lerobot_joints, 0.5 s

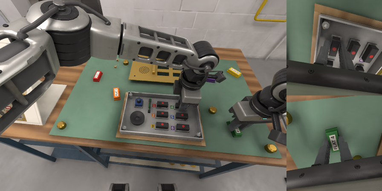R joints 101 80 -125 131 -105 71 50, 296 -307 32, 0 0 -100, -5 100 0, 21. L joints 89 -13 -107 72 -86 73 -10, 379 -139 36, 0 0 -100, -100 9 0, 23. Torso joints 425. Base. Head 0 53. Camera 114 0 449, 60 0 -80, 0 -100 0
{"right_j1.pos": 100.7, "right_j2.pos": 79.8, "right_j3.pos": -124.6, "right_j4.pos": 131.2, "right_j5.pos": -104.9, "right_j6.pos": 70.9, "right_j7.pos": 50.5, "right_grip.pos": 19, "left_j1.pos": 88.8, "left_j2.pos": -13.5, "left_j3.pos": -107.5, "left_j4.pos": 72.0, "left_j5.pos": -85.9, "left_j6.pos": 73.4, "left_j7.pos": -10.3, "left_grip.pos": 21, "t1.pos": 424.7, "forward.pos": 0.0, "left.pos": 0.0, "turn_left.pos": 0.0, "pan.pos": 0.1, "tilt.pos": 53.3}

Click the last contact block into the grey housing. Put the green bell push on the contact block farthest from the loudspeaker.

{"right_j1.pos": 100.7, "right_j2.pos": 79.8, "right_j3.pos": -124.6, "right_j4.pos": 131.2, "right_j5.pos": -104.9, "right_j6.pos": 70.9, "right_j7.pos": 50.5, "right_grip.pos": 0, "left_j1.pos": 91.6, "left_j2.pos": -12.4, "left_j3.pos": -105.2, "left_j4.pos": 73.9, "left_j5.pos": -84.3, "left_j6.pos": 75.5, "left_j7.pos": -9.8, "left_grip.pos": 21, "t1.pos": 424.9, "forward.pos": 0.0, "left.pos": 0.0, "turn_left.pos": 0.0, "pan.pos": 0.1, "tilt.pos": 53.3}
